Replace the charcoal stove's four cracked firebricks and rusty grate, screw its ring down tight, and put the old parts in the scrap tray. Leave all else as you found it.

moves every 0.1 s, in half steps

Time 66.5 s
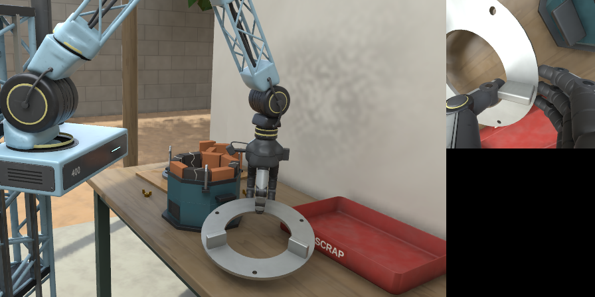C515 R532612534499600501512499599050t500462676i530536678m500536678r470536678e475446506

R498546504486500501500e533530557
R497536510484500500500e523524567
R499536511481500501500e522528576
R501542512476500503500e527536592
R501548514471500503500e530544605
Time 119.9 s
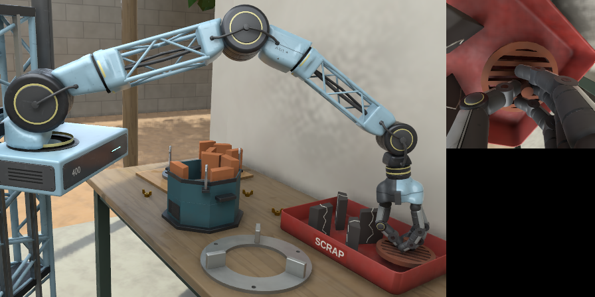C515 R625628516518598491588480458008t500490673i530499673m500522680r470500673e513502529

R499530502
R499520502
hold
hold
R499496502
hold
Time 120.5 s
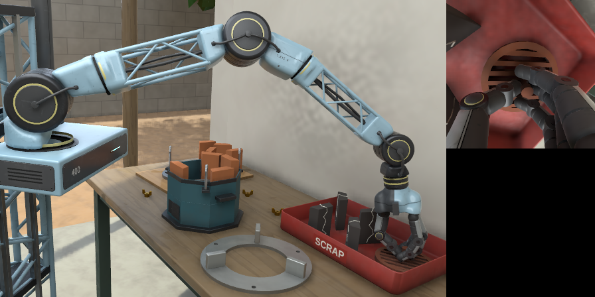C515 R625633516519598491588479458008t500490673i530499673m500522680r470500673e514505529

hold
hold
hold
R497498501
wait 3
R501502498501500503500t500508497m500484495
R503502499503500506500t500499500m500499500
R504502497504500509500i500501500m500501500r500501500
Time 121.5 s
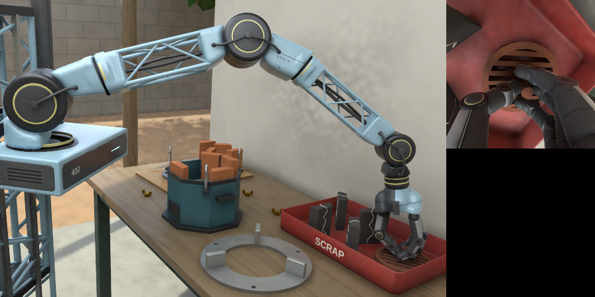C515 R625633516517598492588481457009t500490673i530499673m500522680r470500673e514506528

R502502496504500509500t500499500
R503500499502500508500t500499500i500502500m500500499r500502500
R504500497503500506500t500499500i500502500m500500499r500502500
R504500497505500507500t500495500i500506501m500504499r500506501
R505494496504500509500t500487502i500517504m500506499r500516504
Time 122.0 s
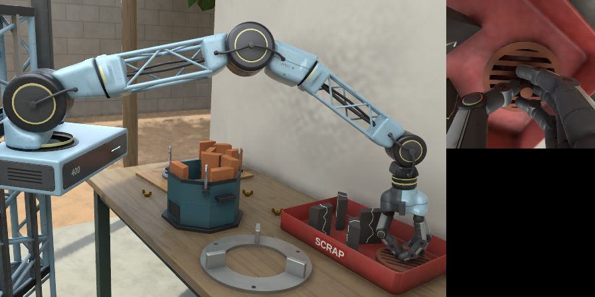C515 R626633516510599495590489457014t500487673i530502673m500525679r470503673e516511524

R505474498t500481502i500521504m500507499r500520504
R502450501t500486502i500518504m500503499r500518504
R499426502t500493501i500511502m500500499r500511502
R496416503m500497499r500506501
R482426517500502500500i500503501m500497500
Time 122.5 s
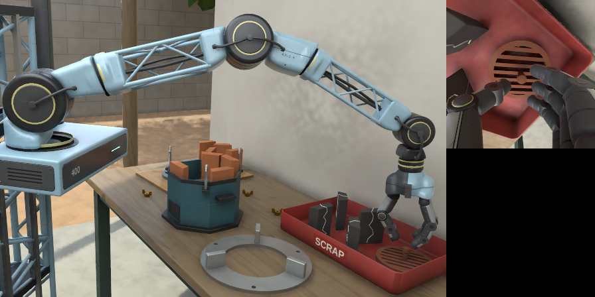C515 R626619516508600496590491457034t500471675i530524677m500529678r470524678e515504523

R465440540500504500500t500498500i500505500m500500501r500504500
R447454569500506500500t500495500i500507500m500504500r500506500
R434464587501508503500m500504500
R428474600501508503500
R426484603499508502500
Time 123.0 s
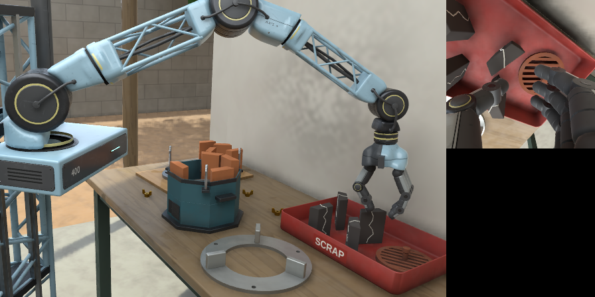C515 R612608534508600496587491452041t500467676i530531678m500531678r470531678e504485535

R427490606499510502500
R427492606499510502500
R428494604500510500500
R428498604500508500500e449472568
R430498608501508503500e450480566
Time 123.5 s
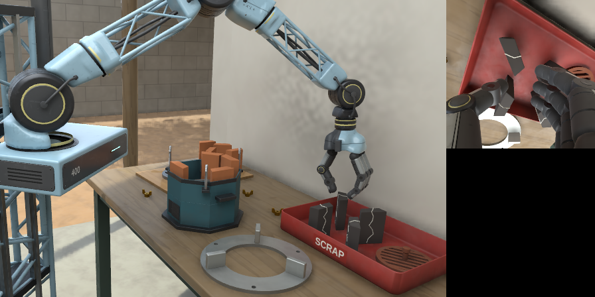C515 R593606561508600495583491445042t500466676i530532678m500532678r470531678e491475553

R432498609501508503500
R431498606500510500500
R431498606500510500500
R432498609500508500500
R433498607499508502500
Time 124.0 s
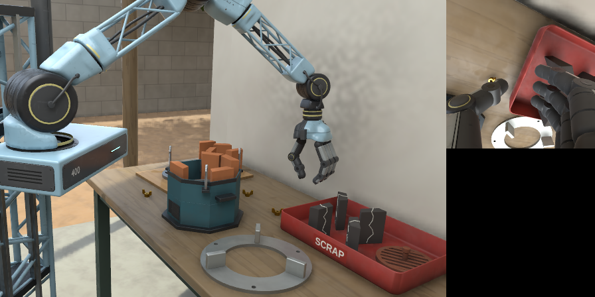C515 R574606590507600495578491438042t500466676i530532678m500532678r470531678e478471569

R433498607499510502500
R435498608502510501500
R435498611502508501500
R436496609500508500500
R435498611500508500500
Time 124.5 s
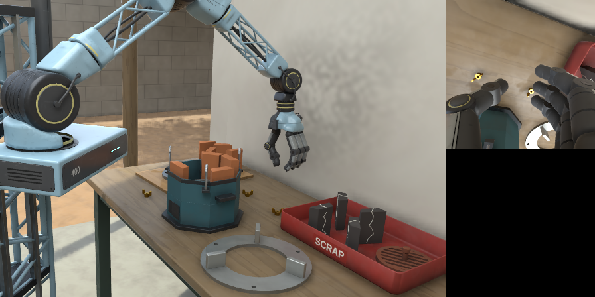C515 R559605616506600495573492432042t500466676i530532678m500532678r470531678e466472584

R434498610500508500500
R436498609502508501500
R438500610502510501500
R440500611500510500500
R437498612500508500500
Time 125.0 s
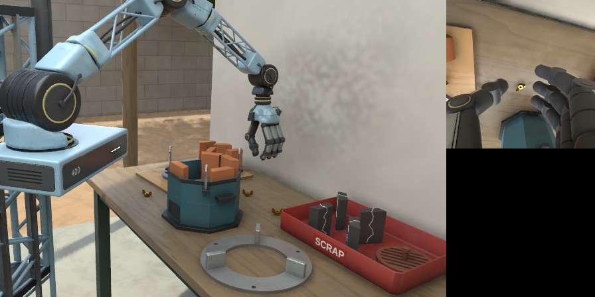C515 R540605648505600494566492426042t500466676i530532678m500532678r470531678e454477597

R437498612502508501500
R442498612502508501500e463540548
R445500609500508500500
R449500607500508500500
R461500584502506501500
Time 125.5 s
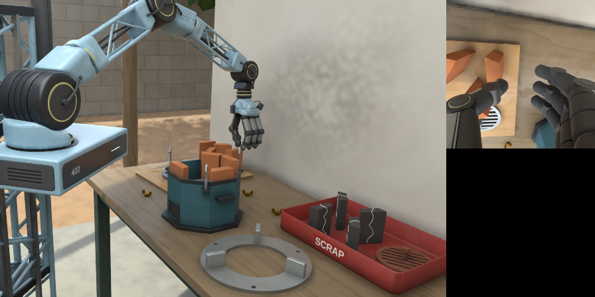C515 R525605677505600493560492421042t500466676i530532678m500532678r470531678e446488609

R474500556503504499500
R487500527
hold
hold
hold
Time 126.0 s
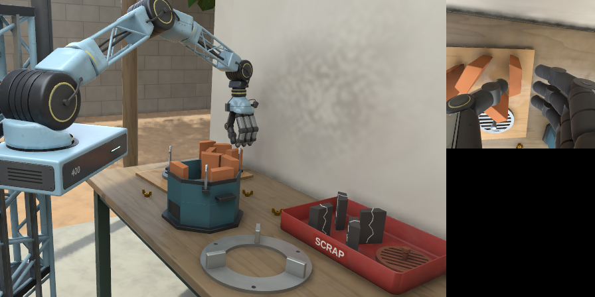C515 R522605685505600494559492420042t500466676i530532678m500532678r470531678e444492612

hold
hold
R501498498
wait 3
R491512500
R485526499
R482538499499500502500
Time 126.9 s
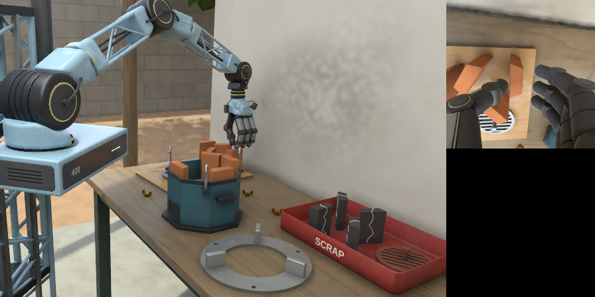C515 R520607685505600494559492420042t500466676i530532678m500532678r470531678e444492612

R489542499t500501500i500499500m500498500r500499500
R496538500t500504500i500496500m500495500r500496500
R498530499t500508500i500492500m500491500r500492500
R499514497t500511500i500490500m500489500r500490500
Rt500511500i500489500m500490500r500489500
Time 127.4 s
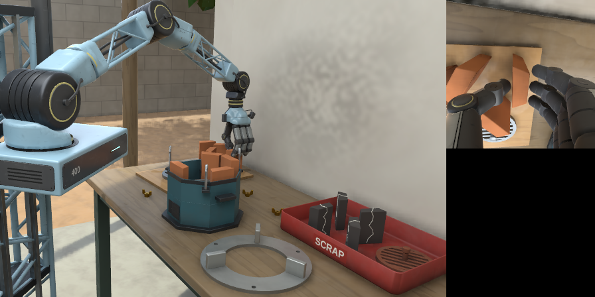C515 R519616685504600493559492420028t500473676i530525678m500524678r470524678e444496614

Rt500506499i500497500m500497499r500498500
Rt500513495i500496498m500494497r500496498
R500500500t500522490i500491496m500489495r500491496
Rt500524489i500489496m500487495r500489496
Rt500525489i500487496m500484495r500486496
